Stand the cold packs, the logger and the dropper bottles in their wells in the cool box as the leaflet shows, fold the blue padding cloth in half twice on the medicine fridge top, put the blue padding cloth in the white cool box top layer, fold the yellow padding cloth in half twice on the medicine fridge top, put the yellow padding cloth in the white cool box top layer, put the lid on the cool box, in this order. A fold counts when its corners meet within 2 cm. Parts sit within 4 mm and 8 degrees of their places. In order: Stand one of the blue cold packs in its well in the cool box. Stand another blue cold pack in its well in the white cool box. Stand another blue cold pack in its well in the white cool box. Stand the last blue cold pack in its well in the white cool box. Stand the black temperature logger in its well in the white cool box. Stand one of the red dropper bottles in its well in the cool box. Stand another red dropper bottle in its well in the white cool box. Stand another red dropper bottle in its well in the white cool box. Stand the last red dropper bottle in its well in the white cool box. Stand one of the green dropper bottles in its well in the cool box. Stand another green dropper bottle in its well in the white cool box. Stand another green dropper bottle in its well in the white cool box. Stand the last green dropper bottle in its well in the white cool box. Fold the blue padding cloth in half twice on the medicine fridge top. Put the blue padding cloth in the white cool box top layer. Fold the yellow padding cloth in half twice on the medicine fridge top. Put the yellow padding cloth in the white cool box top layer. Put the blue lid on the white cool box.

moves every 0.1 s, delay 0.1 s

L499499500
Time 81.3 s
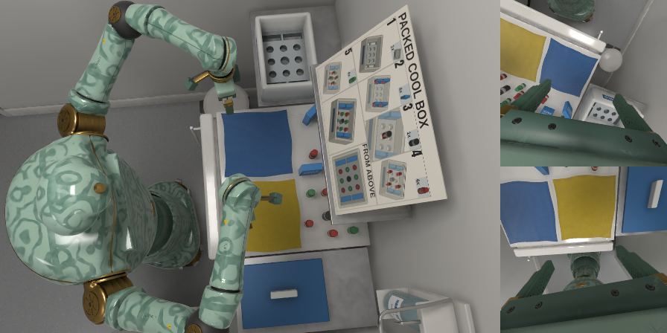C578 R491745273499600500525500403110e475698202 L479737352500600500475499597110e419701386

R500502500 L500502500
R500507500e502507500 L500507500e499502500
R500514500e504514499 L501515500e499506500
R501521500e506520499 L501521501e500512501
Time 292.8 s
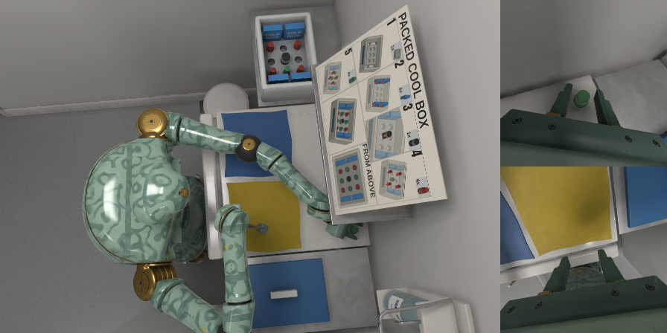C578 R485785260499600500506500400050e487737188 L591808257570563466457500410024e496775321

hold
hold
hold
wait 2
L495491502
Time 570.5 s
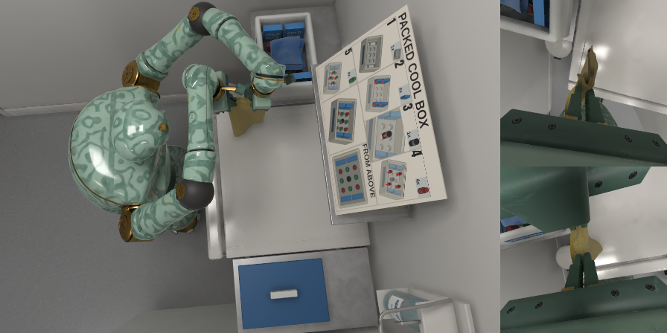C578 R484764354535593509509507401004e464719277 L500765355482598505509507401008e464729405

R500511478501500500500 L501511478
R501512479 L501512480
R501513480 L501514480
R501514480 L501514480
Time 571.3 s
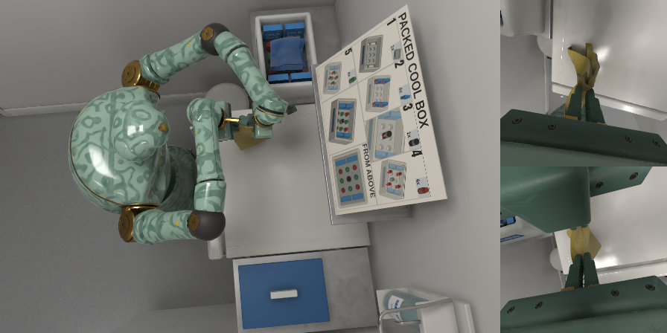C578 R485776337535593511509508401004e471723258 L502777338482598507509509401008e472736393

R501516482498500500500 L501516482498500499500
R500516482498500500500 L501516482498500499500
R501516482 L501517482
R501517482498500500500 L501517482498500500500
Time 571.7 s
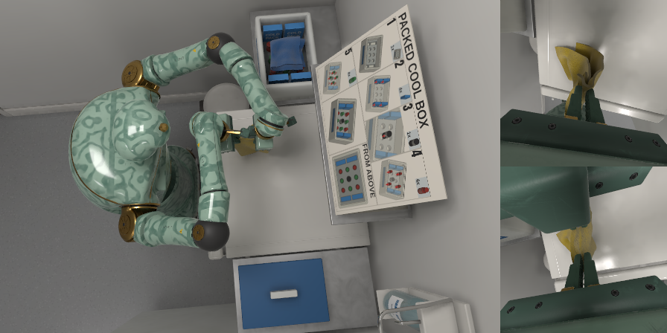C578 R486783329535593509510506401004e473726252 L503784330483598505509506401008e476741388

R501517482498500500500 L501517482
R501516482498500500500 L501516483498500499500
R501516482498500500500 L501516482498500499500
R500516481497500500500 L501516481497500500500
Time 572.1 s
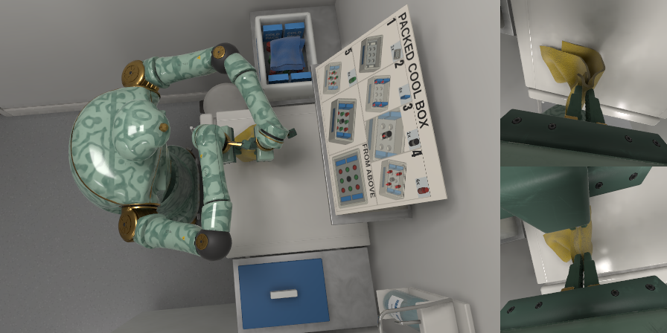C578 R487789323535593507510504401004e474729246 L504790324483598503509505401008e478746383

R500516481497501500500 L501516481497500500500
R500515481497500500500 L501516481496500499500
R501515481497500500500 L500515481496500499500
R501515481497500500500 L500515481497500500500
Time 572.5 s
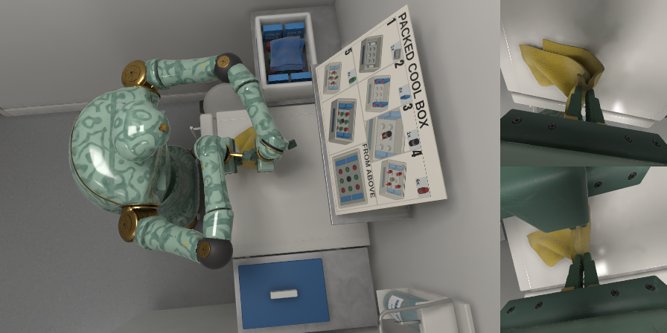C578 R488797314535594503509500400004e475732241 L505798315483599499509500400008e480752379

R500515480497500500500 L501515481497500500500
R500514480496500499500 L501515480496500499500
R501513479496500499500 L500513479496500499500
R501511478495501500500 L501511478496500499500
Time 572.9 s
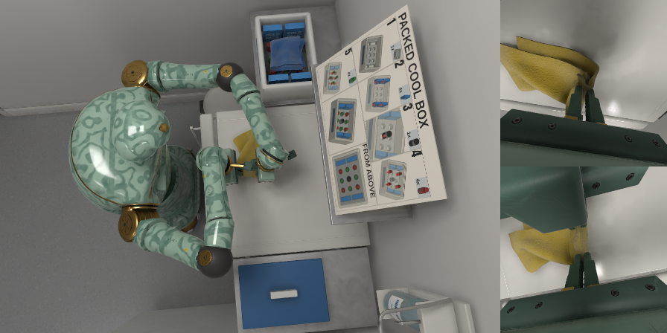C578 R489804305535593499510496401004e475735236 L505805306483598494509496401008e482758373

R500508478495501500500 L501508478495500499500
R500506481496500499500 L501506481495500500500
R500504486497500500500 L500504487e500510491
R500502491498500500500 L500503491498500499500
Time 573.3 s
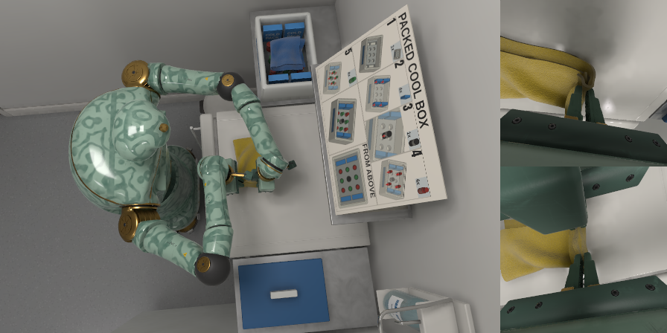C578 R489808297536593494509490401004e473736231 L506809298484598488509490401008e482762368

hold
R500500499499500500500
R499499500499500500500 L499499500
hold
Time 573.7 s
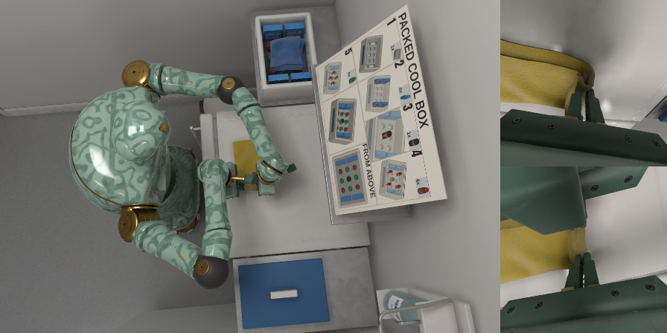C578 R490808294536593492509488401004e472736229 L506810295485598487509488401008e482764366

R499500500499500500514 L500500499499500500510
R500502498497500499500 L500501497497500500500
R501503496495499499514 L501502495494500500514
R501504494492499499500 L500503493492500500500
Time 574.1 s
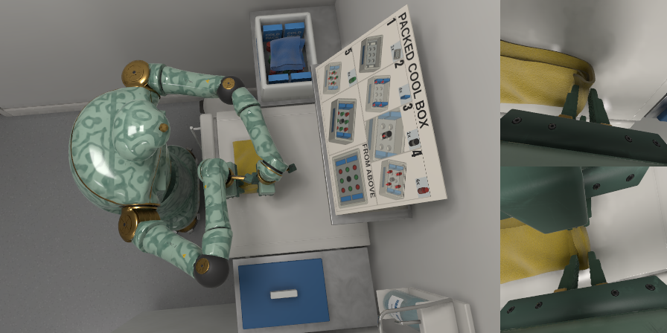C578 R490809294536593490509486401018e473735230 L506810295485598485509486401018e482764367

R500504492491500499512 L500504492491500499512
R500504492491500499500 L500505491491500499500
R500504490491500499500 L501504490491500499500
R501502487492500499500 L500502487492499500500
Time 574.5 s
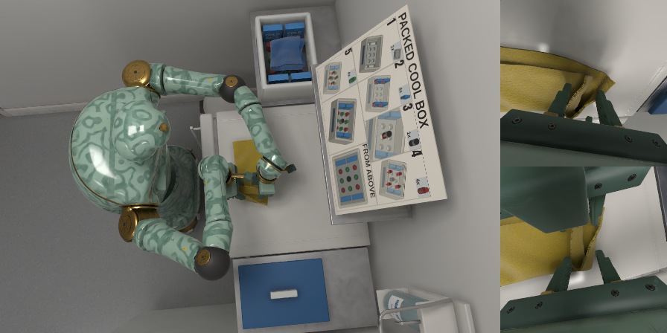C578 R490811291538591481510476404044e473733235 L507812292486596475509476403044e483770370

R501501483494501500500 L500501484494500500500
R500500481497501500500 L500500481497500500500
R500499481 L501499481
R500497484 L500497483
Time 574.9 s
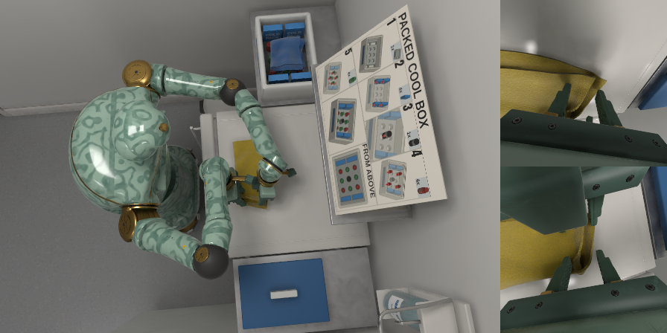C578 R491812285538588472509466406044e472732235 L507813286486593465509466406044e483773367

R500495487 L500495487
R500488493501500500500 L500488493
R500481500502500500500 L500480500502500499500
R499475506504500500500 L499475506504500500500
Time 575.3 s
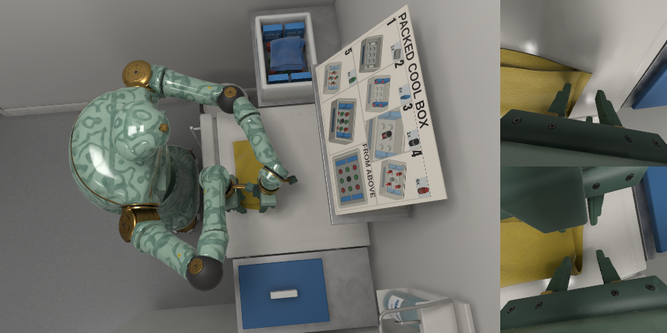C578 R491809279538588472509466406044e468731228 L508811280486593465509466406044e481771361

R498475509505500500500 L498476508505500500500
R499484506504500500500 L499484506504500500500
hold
hold
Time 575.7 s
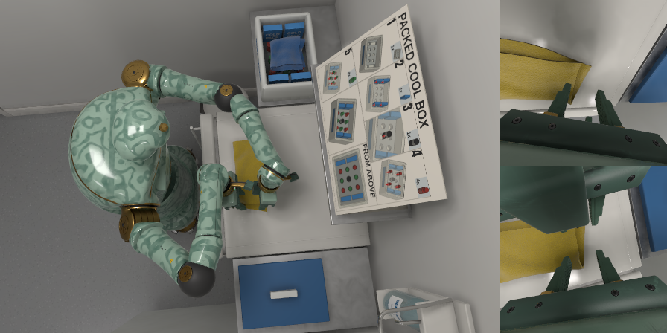C578 R491800281538590477509472404044e464728225 L508802282486595471509472404044e480763359

hold
R499499500500500500492 L500500511500498500485
L501500522501497500500
R500499501500500500492 L503500535501495501500
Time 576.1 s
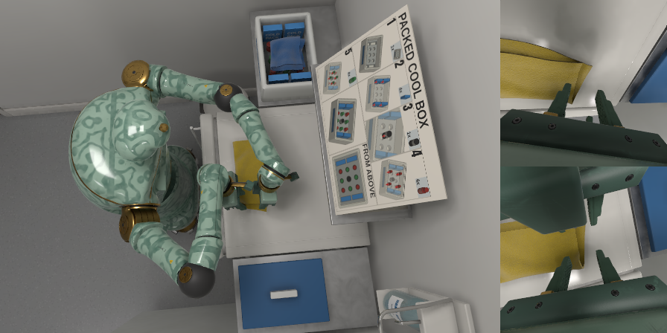C578 R491800281538590478509472404038e464728225 L508802283486595471510472404042e480763361

R499500500 L502499541502494501500
R499501497501504500500 L501499545502493501500
R498501493502508501500 L500500544502492501500
R498502490504513501500 L500501536503488501500
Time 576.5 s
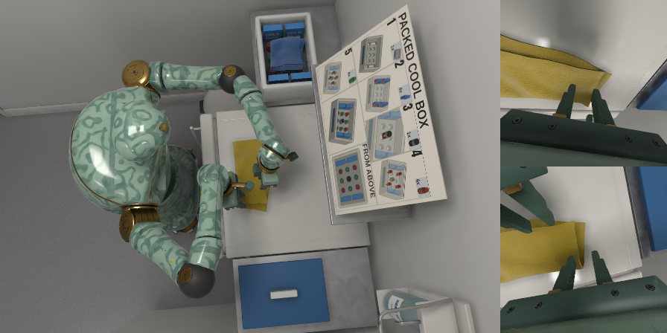C578 R491801281538590478507473404030e464729224 L509802300488595472518474405029e483764378

R499503490505516501500 L499501527504484502500
R501502494505517501500 L498501522504483502500
R503501498505517501500 L498502522504483502500e499504517
R504500501505517501500 L498502523505482501500e498504517
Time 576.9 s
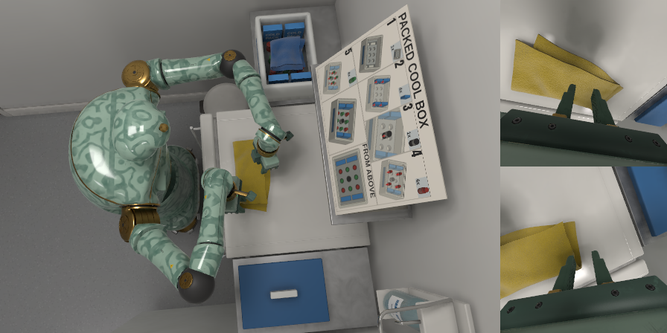C578 R491802277531592476487479403030e464731221 L508802312492596474538479410029e483764390

R504501501505517501500 L498501522505482501500
R504501501505517501500 L497501522504482501500
R504501501506517501500 L497502522504482502500
R504500501506517501500 L497502521504483502500
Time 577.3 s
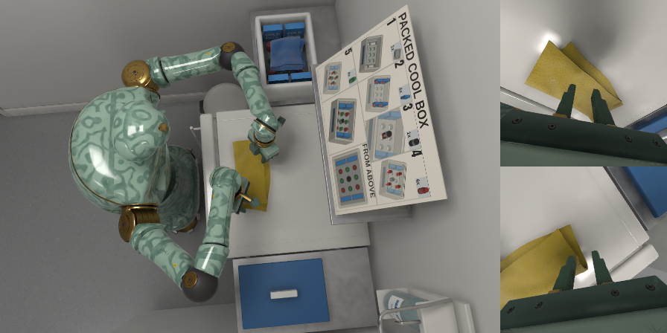C578 R493802278524594476467485407030e466733222 L507803320496597477558484420029e481766398

R504500501505517501500 L497502519505483501500
R504501502505517501500 L497502517505482501500
R505502503505517501500 L497502514504482502500
R506502503506517501500 L498503511504483501500
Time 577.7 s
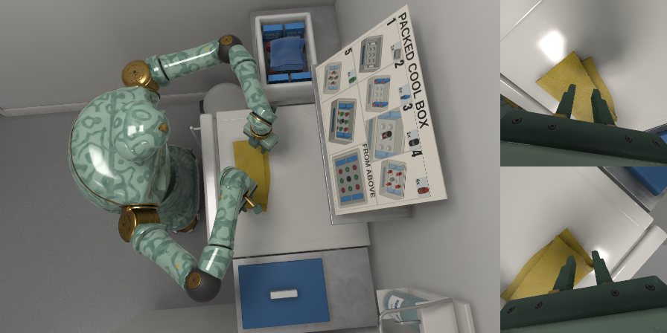C578 R495803278516596479442492419030e468736221 L506804330499599483579490440029e480766404

R506502504506517501500 L497503508504483501500
R507503505505517501500 L497503506505482501500
R508504506505517501500 L497504505505482502500
R508504507505517500500 L497504504504483502500
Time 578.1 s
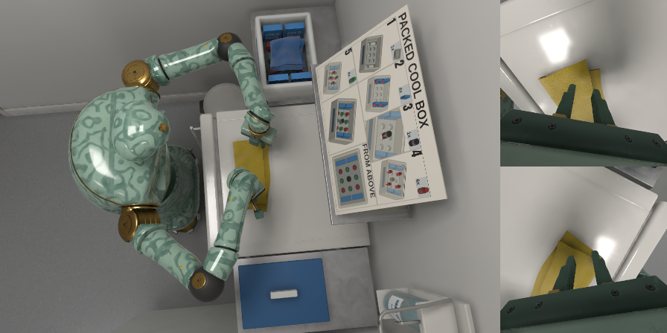C578 R498804280509598483423496436030e470739221 L505806334501599489592495462029e479766405

R508504507506517500500 L497504503504483501500
R509504507506517501500 L496503503504482501500
R509505506506517501500 L497503503504482501500
R508505507505517501500 L497504503504484501500
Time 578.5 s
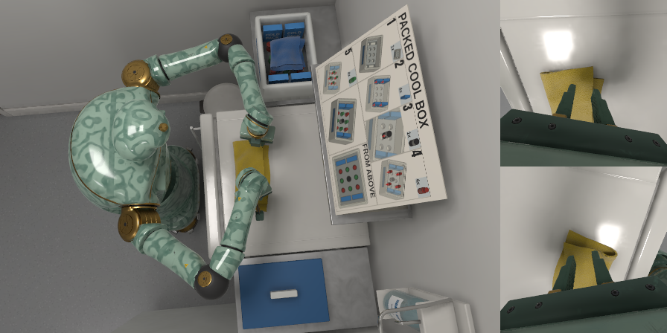C578 R502806283504599490410499457030e472743222 L504808335501600495599498487029e480766404

R508504507505517501500 L497503503503487501500
R508504506505516500500 L498502502502490501500
R507503505505513500500 L499501501502493500500
R505502504503510500500
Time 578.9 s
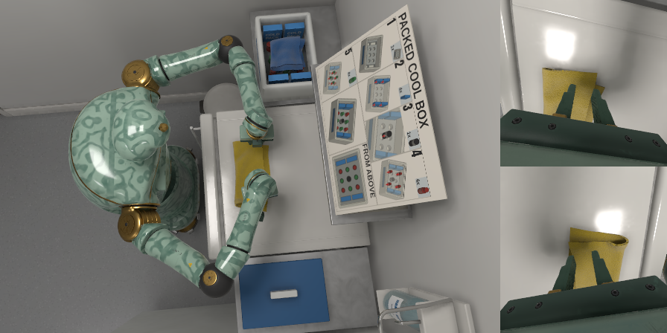C578 R505808286501600496402500480030e475747222 L503809336500600499600500507029e480767403

R503501503502506500500
R501500502501503500500 L499499501
hold
hold
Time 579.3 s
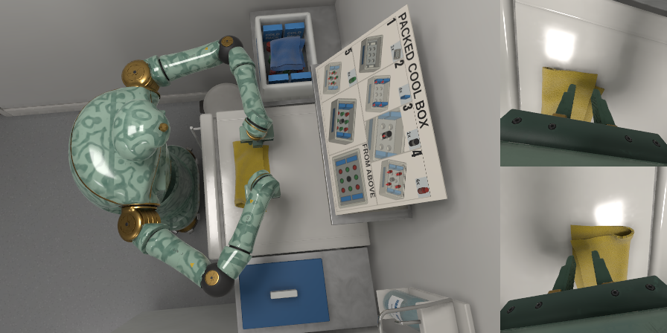C578 R507809287500600500400500491030e475749222 L503809336500600500600500510029e480766403

R498505499 L499505500
R498510498 L500510500
R498514498 L500514500499500500500
R497515498 L501515499
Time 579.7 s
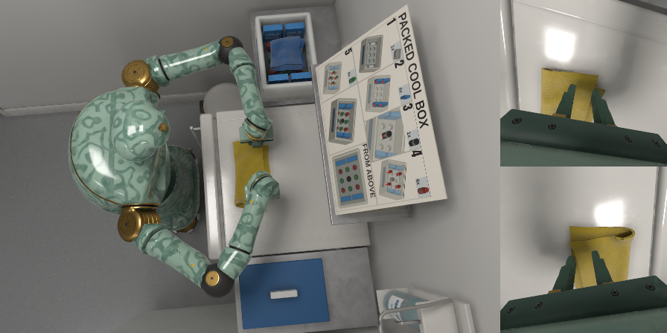C578 R507811287500600500400500491030e476750222 L503811337500600500600500510029e480768403

R496513498 L500513500
R498508498 L500508500
R499503499 L499503500
hold
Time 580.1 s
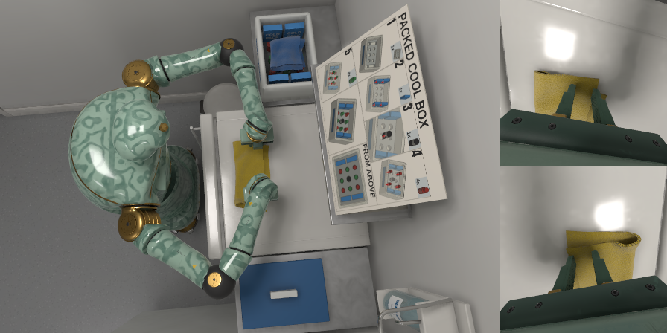C578 R506816286500600500400500491030e476753221 L503817336500600500600500510029e480772404

hold
R499499500501499500500
hold
hold
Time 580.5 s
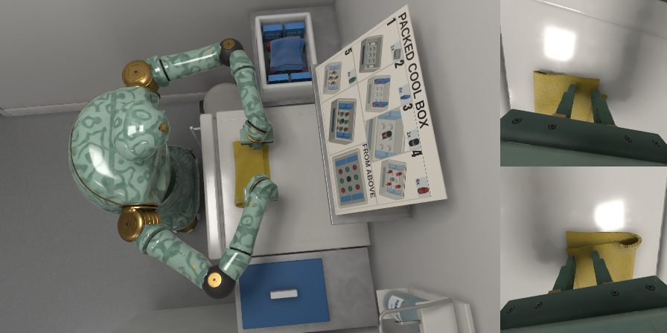C578 R506816286500600500400500491030e476753220 L503817336500600500600500510029e480772404

hold
R499501500 L500501500
R499502500 L500502500
R500502500 L499502500
R500502500 L499502500
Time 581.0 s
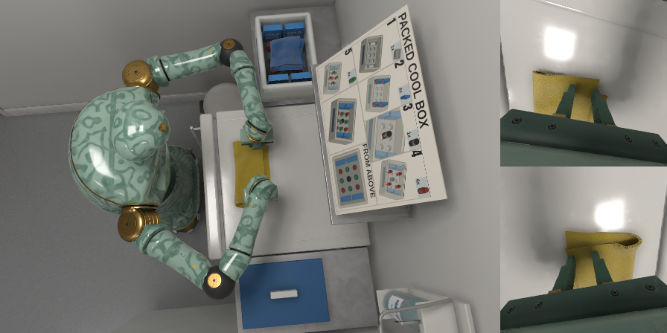C578 R506817286500600501401500490030e476753220 L503818336500600500600500510029e480772404

R499502500 L499502500
R499502500 L500502500
R499502500 L500502500
R499502500 L499502500
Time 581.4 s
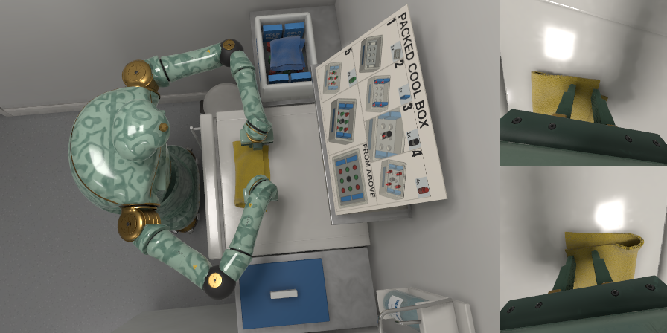C578 R506818286500600501401500490030e476754220 L503819336500600500600500510029e480773404

hold
R500501500500500500493 L499501500500500500493
hold
R499502500 L500502500
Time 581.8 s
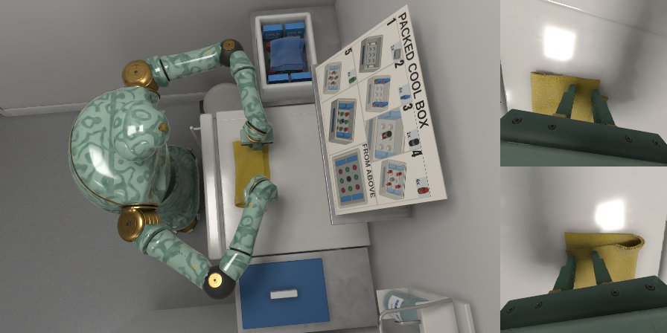C578 R506818286500600501401500490023e476754220 L503819336500600499600500510029e480773404

L500502500500500500504
hold
L499501500500500500510
R500501500500500500495 L499502500500500500494
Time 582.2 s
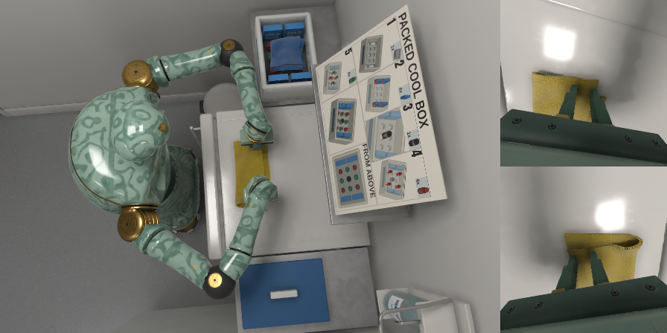C578 R506818286500600501401500490023e476754220 L503819336500600499600500510023e480773404

L499502500500500500490
R499502500
hold
L500502500500500500495
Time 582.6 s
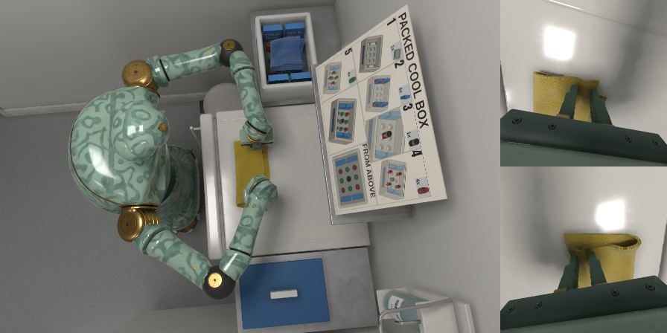C578 R506818286500600501401500490019e476754220 L503819336500600499600500510023e480773404

hold
hold
hold
R500502500500500500494 L500502500501500500494
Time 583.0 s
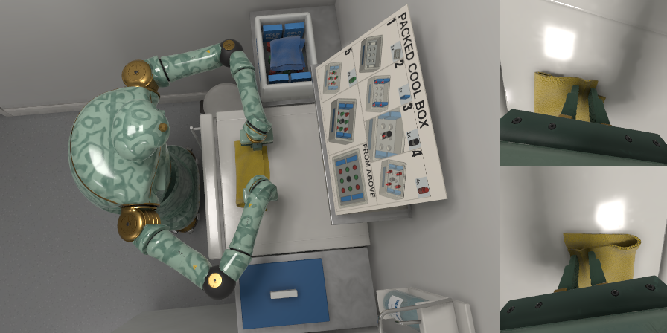C578 R506818286500600501401500490018e476754220 L503819336500600499600500510018e480773404

hold
hold
hold
R500502500500500501493 L500502501500500500493
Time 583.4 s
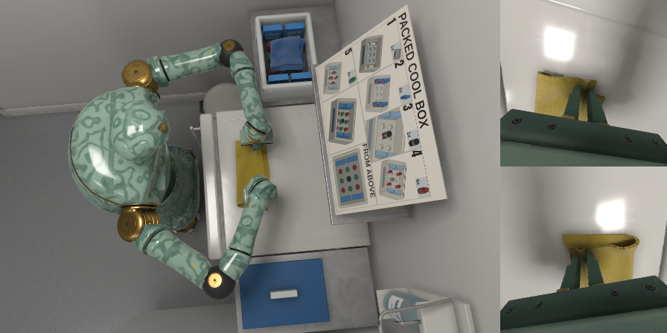C578 R506818286501600501401501490013e476754220 L503819336500600500600500510013e480773404

R500502500500500501493 L500502501500500500493
hold
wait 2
R500502500499500500490 L500502500500500500490
hold
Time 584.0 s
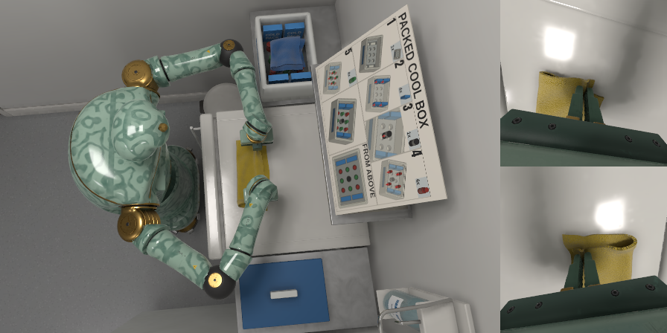C578 R506818286500600501401500490006e476754220 L503819336500600500600500510005e480773404

hold
hold
hold
hold
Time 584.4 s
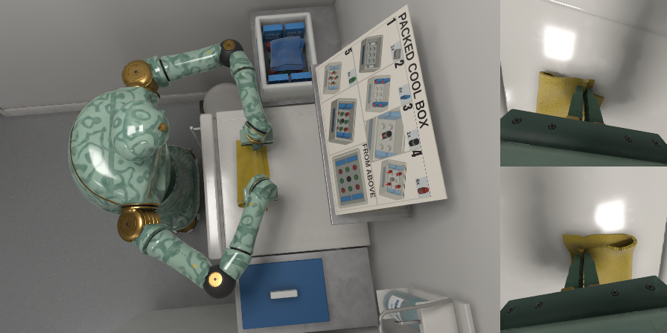C578 R506818286500600500400500490005e476754221 L503819336500600499600500510005e480773404

L500503501
hold
L500502500
R499502500500500500500
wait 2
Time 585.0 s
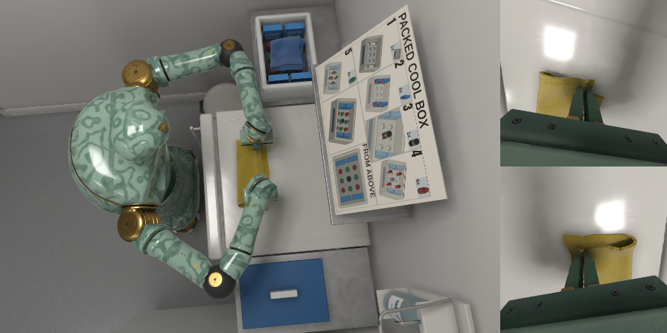C578 R506818286500600500400500490005e476754221 L503819336500600499600500510004e480773404

R499499499 L499499500
R498495499 L499496500
R497491499 L498491499
R497487498 L497487499
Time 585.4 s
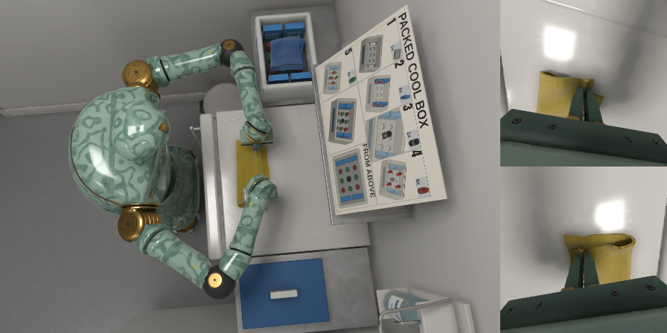C578 R505818286500600500400500490005e476754220 L503819336500600499600500510004e480773404

R497486497 L496486497501500500500
R497487495500501500500 L497487495
R497489492 L499488492
R497490490 L500490490
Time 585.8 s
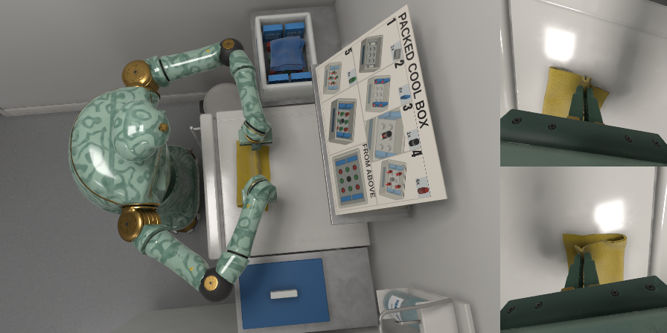C578 R504812284500600500400500491005e474751219 L502813335500600500600500510004e481769402

R497492489 L501492488
R498493489 L501493488
R498494489 L501494489
R499495490 L501495490
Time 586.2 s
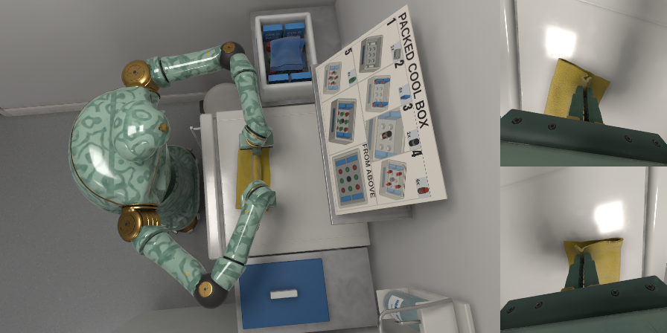C578 R504809280500600500400500491005e471750215 L503810330500600501600500510004e482766398

R499496493 L501496493
R499497495 L500498496
L500499498
hold
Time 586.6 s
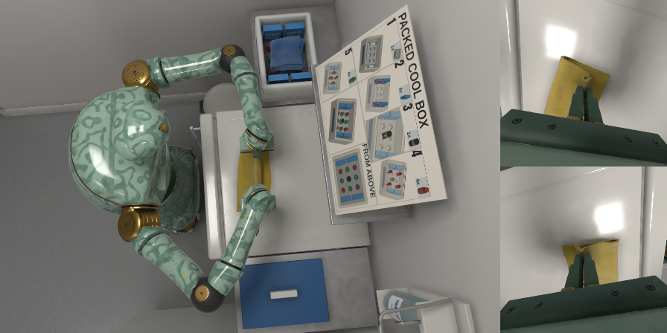C578 R503807277500600500400500491005e469749213 L503808327500600500600500510004e482765394

hold
hold
hold
L499499500
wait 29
R496497500 L497496500500501500500
R493493499 L494492500
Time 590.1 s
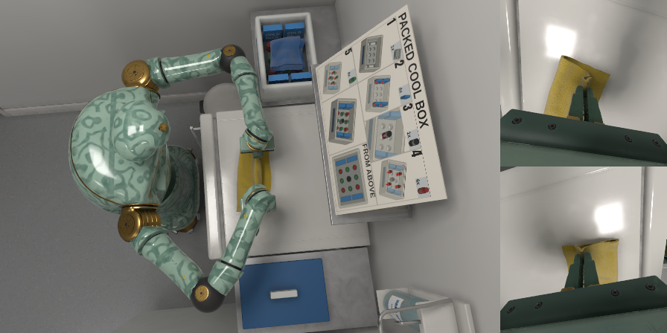C578 R503807277500600500400500491005e469749213 L503808327500600500600500509004e482765394

R489489499500501500500 L490487500500501500500
R486487499 L488485499500502500500
R484487499500502500500 L488485499
R483488499 L487485499500502500500
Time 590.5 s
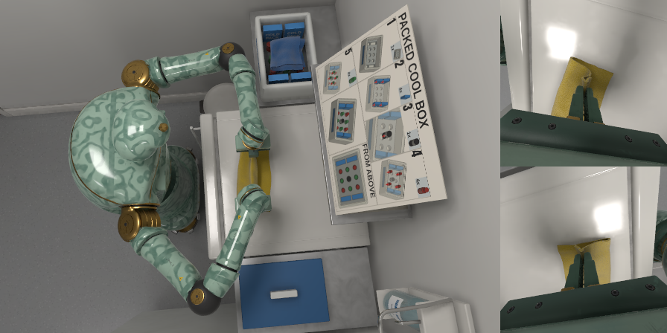C578 R499803276500600500400500492005e467748211 L500803327500600500600500507004e482762394

R483490500500501500500 L485486500
R482491500500501500500 L483489500
R482493500 L482492500500501501500
R482496499500501501500 L481494499500502500500
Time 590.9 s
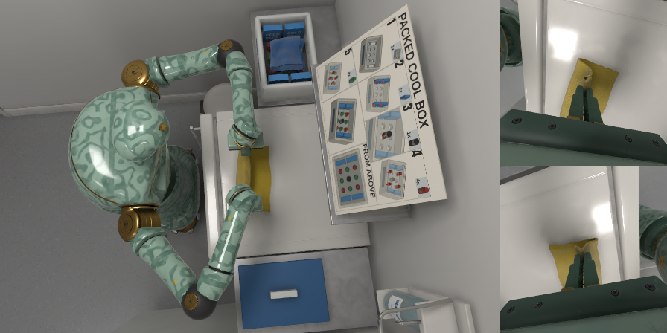C578 R493799276501600500400501494005e464746209 L494798326500600500600500506004e481759395

R482500500500502501500 L481498500500502500500
R482503500 L481503500
R485506500500501500500 L484506500500501501500
R488507500 L487507500
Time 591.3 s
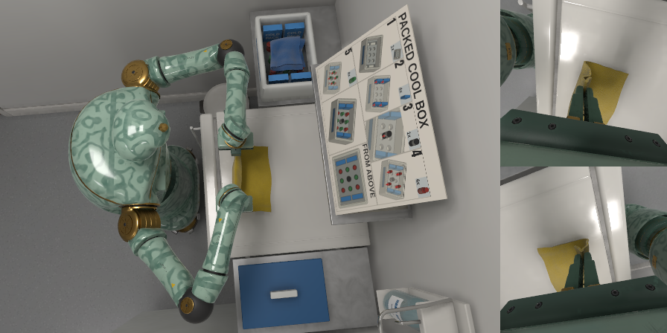C578 R485799276500600500400500496005e462746207 L487797326500600500600500504004e481760395

R491506500500501500500 L490506500500501500500
R494504500 L493504500500501500500
L497502500
hold
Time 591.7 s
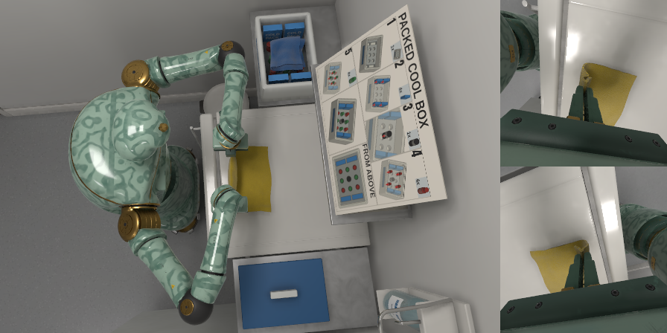C578 R481802276500600500400500497005e461748206 L482800326500600500600500503004e481762396

hold
hold
R504500500 L503501500
R508501500500501500500 L507503499
R513502499 L511505499500501500500
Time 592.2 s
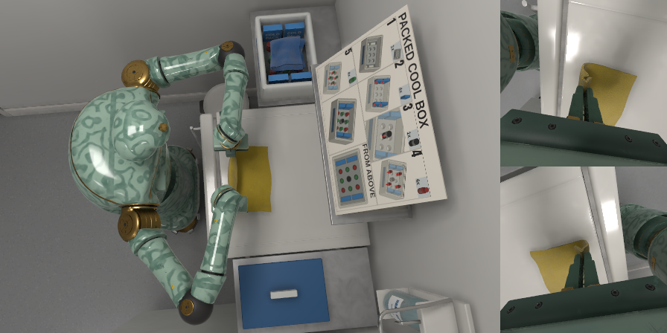C578 R482802276500600500400500497005e462748206 L483800326500600500600500503004e481762395

R516503499 L514506499
R517505500 L515508499
R516507500 L515509499500500499500
R515508499 L514510499
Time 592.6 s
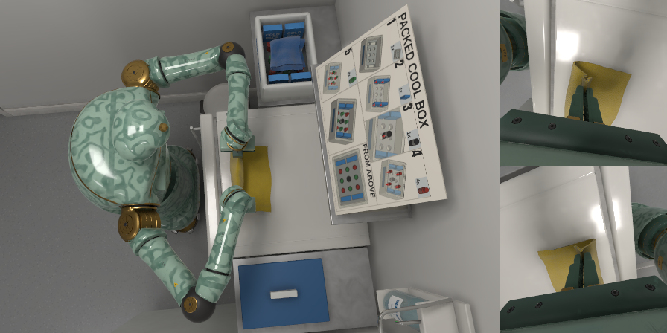C578 R487803275500600500400500498005e463749207 L488803326499600500600501502004e482763395

R514509499 L513510499
R514510500 L513510499
R514510500 L514510499
R514510499 L513510500
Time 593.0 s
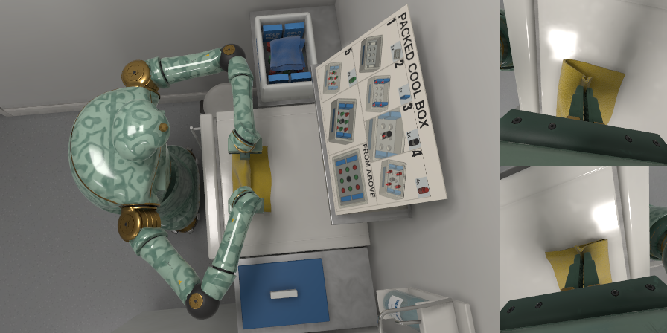C578 R495808275500600500400500498005e466750209 L494808325500600500600500502004e482765395

R514510499 L513511500
R514509500 L513511500
R513509500 L513510500
R512509500 L512509500
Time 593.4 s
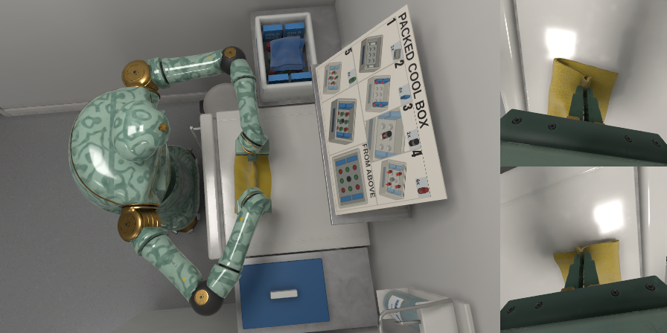C578 R501812275500600500400500498005e468753210 L500813325500600500600500502004e482768394

R510508500 L510508500
R508506500 L507505500
R505503500e502499503 L505503500
Re500497501
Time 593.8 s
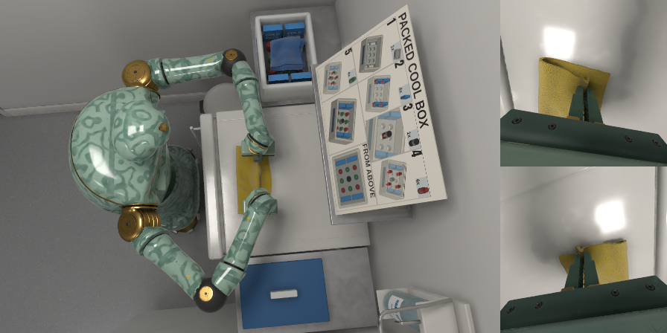C578 R505815275500600500400500498005e470754212 L505816325500600500600500502004e483769393

hold
hold
hold
R498496501500500497500 L497497500500500497500
